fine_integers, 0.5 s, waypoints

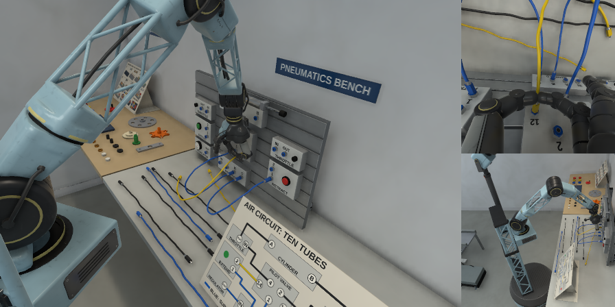R 763 -213 202, 23 -5 -97, 48 87 7, 0, tips 0 -11 158, 30 93 177, 0 7 160, -30 93 177. Base. Camera -202 -471 769, 84 25 -49, 31 -95 5
76266,-21286,20153,7365,28080,136,0,0,-1146,15821,3034,9339,17667,0,675,16004,-3034,9332,17670,0,0,0

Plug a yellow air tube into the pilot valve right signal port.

77110,-21927,20314,7362,28073,154,0,0,-804,15575,3034,11408,16519,0,46,15665,-3034,11382,16519,22,0,-6
